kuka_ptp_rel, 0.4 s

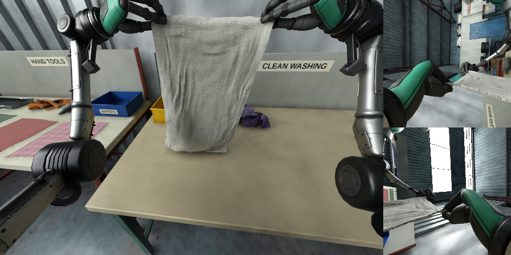R joints 80 19 -2 71 119 -85 -92, 575 -129 1285, 45 88 -16, -64 44 62, 0, tips 14 39 125, 19 51 126, 4 50 126, -13 47 122, -28 49 109. L joints 80 13 4 71 112 -89 -90, 573 122 1288, 44 -88 -16, 65 44 -61, 0, tips 13 -36 126, 17 -51 125, 4 -49 125, -13 -47 121, -28 -49 109. Torso joints 191. Base. Head 6 24. Camera 178 9 1253, 81 9 -58, 10 -100 -2

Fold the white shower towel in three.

R: PTP_REL {A1 -7.38, A2 2.11, A3 1.48, A4 11.28, A5 1.81, A6 2.63, A7 3.47}
L: PTP_REL {A1 -7.36, A2 0.46, A3 1.85, A4 11.84, A5 0.66, A6 1.74, A7 4.95}
